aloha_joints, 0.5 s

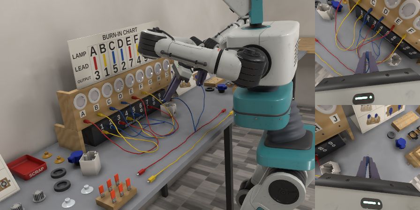R joints 110 62 -118 135 59 -92 -54, 422 -336 918, 41 -38 -83, -77 -64 -8, 11. L joints 107 8 -100 111 -106 91 -38, 448 4 955, 51 13 -85, 56 -80 22, 11. Torso joints 329. Base. Camera -138 1121 1393, 47 -81 -35, -88 -46 -11
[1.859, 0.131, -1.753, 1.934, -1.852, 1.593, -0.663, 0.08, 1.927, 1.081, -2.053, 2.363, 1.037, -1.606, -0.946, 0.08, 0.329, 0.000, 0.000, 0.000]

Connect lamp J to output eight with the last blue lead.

[1.846, -0.095, -1.696, 1.722, -1.920, 1.463, -0.843, 0.00, 1.989, 1.196, -2.011, 2.290, 1.048, -1.437, -1.325, 0.00, 0.329, 0.000, 0.000, 0.000]
